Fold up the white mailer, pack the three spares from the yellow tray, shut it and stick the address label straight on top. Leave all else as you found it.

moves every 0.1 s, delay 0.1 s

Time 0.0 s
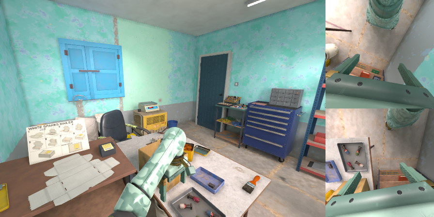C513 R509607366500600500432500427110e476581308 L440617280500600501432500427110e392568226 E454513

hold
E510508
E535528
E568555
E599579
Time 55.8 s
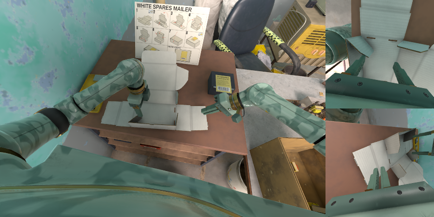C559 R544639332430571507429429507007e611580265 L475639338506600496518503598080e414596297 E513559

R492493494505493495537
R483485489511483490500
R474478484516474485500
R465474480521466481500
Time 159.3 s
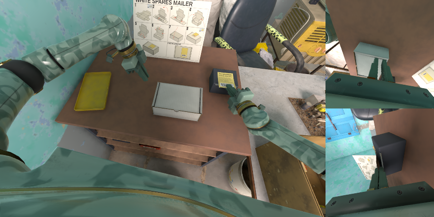C559 R573622361480520596503598480000e619582249 L480614361536593494516501599011e407568315 E513559

R465471482503500500500e505492501
R450490479 L499500499500500500497
R444499479501499500500
R443502479
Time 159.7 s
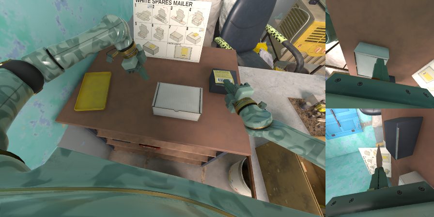C559 R557611353480517596503599483000e617583251 L480614361536593494516500599000e407568315 E513559

R444503479
R444503478e472525509
R443503478e468524509
R449502480500499500500
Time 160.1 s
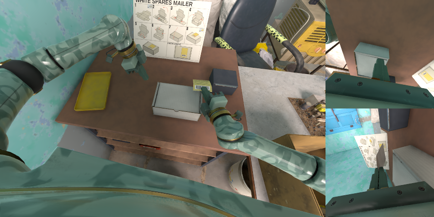C559 R533612343479517596503599484000e604594254 L480614361536593494516500599000e407568315 E513559

R460501484
R475501490
R489500496
hold
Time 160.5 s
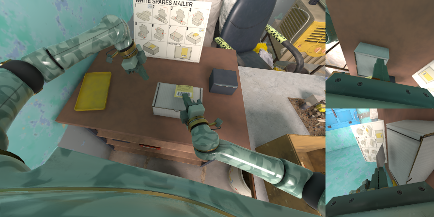C559 R518613337479517596503599484000e596600255 L480614361536593494516500599000e407568315 E513559

hold
hold
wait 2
L499500500
hold
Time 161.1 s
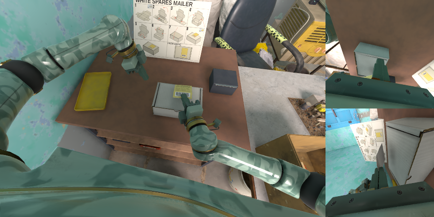C559 R518613337479517596503599484000e596600255 L480614361536593494516500599000e407568315 E513559

hold
hold
R500507499498500500500 L517501498499500496500
R500514498497500499500 L536504496499500492500
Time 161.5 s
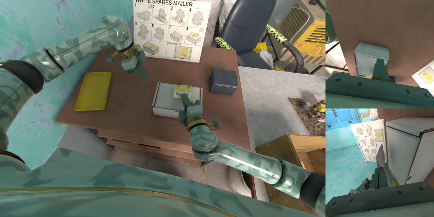C559 R518615337479518596504598482000e596600255 L483615361539592494516500599000e408569316 E513559

R500519497496500499500 L553507495498500489500
R499520497496500500500 L562508495498500487500
R499519498496500500500 L557506495498500488500
R500516498496500499500 L543505496499500490500
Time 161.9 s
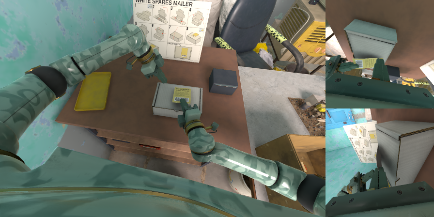C559 R518623336479524595504597477000e595602253 L506618359553584490517501599000e422576317 E513559

R500509498 L523502497
L507500499
R499500500
hold
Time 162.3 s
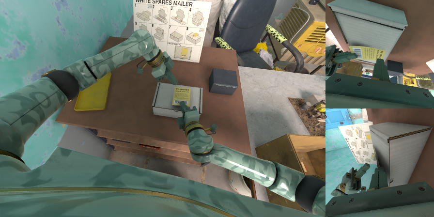C559 R518626336479526594505597475000e594602253 L513619359558581490517500599000e426578317 E513559

R501499500 L500501499
R503499500 L506503498
R505500500500501500500e504498502 L514507498
R504500500 L524513497
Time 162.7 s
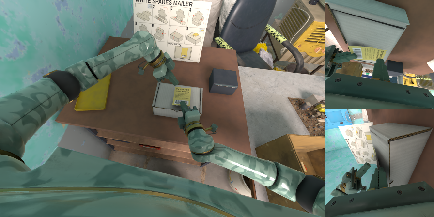C559 R519625336480526594505597475000e595601253 L515620358558581490517500599000e428579317 E513559

L528517496
L520518497
L508516498
L501509499
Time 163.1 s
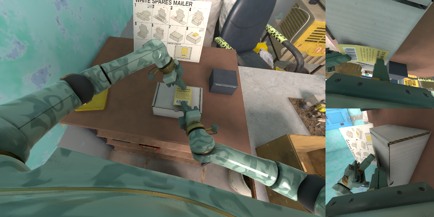C559 R519625336480526595505597475000e595601253 L524628357558581490517500599000e436582317 E513559

hold
R500500499
hold
R500500499500500500513
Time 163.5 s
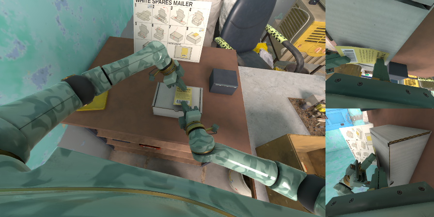C559 R520625336480526595505597475000e595601253 L524627357558581490517500599000e436582317 E513559

hold
hold
R500500500
R499500499
R496499490498499499500
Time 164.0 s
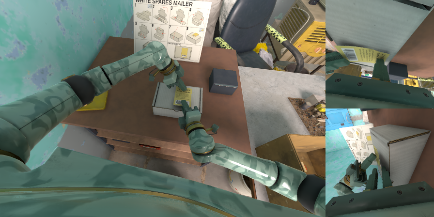C559 R520625336480526595505597475013e595601253 L524628357558581490517500599000e436582317 E513559

R493498480496499499500
R493498474
R494501474498499500500
R496512482494499499500
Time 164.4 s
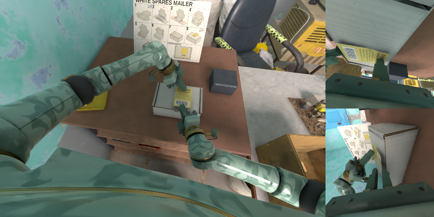C559 R517625327479529593506596471013e596603248 L524628357558581490517500599000e436582317 E513559

R498522493489500498500
R500522504491500498500e496499507
R502518509e498498508
R502510507e499499504
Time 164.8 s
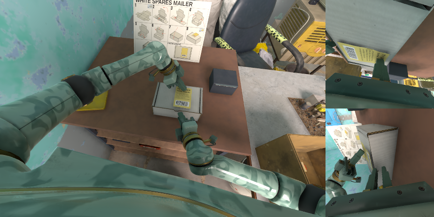C559 R516633326480540589509592461013e594603249 L524628357558581490517500599000e436582317 E513559

Re499500501
R501502502
hold
L500504498
L499503491
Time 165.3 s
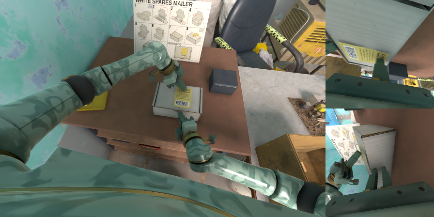C559 R517635326479540589509592461013e594603249 L524628358558581491516499599000e436582317 E513559

L497503483499500500500
L496504475
L495504472
L495504471
